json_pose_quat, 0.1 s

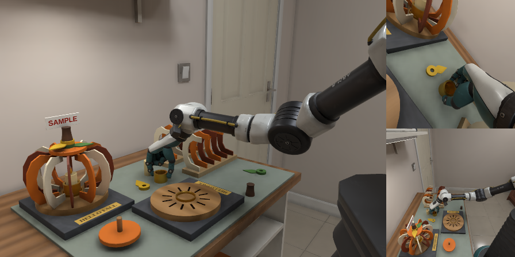R 537 -560 35, 0 -1 -100, 99 -13 0, 25, tips 15 19 125, 15 74 125, 6 44 73, -10 40 65, -21 39 59. Base. Camera 279 320 422, 17 -95 -25, -98 -17 1
{"arm": {"position": [0.537, -0.560, 0.035], "rotation": [0.001, 0.751, 0.660, -0.003], "gripper": 0.025, "thumb": [0.015, 0.019, 0.125], "index": [0.015, 0.074, 0.125], "middle": [0.006, 0.044, 0.073], "ring": [-0.010, 0.040, 0.065], "little": [-0.021, 0.039, 0.059]}, "base": [0.000, 0.000, 0.000]}

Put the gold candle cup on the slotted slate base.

{"arm": {"position": [0.537, -0.560, 0.037], "gripper": 0.009, "thumb": [0.016, 0.030, 0.123], "index": [0.016, 0.063, 0.123], "middle": [0.006, 0.044, 0.070], "ring": [-0.010, 0.040, 0.062], "little": [-0.020, 0.039, 0.056]}}
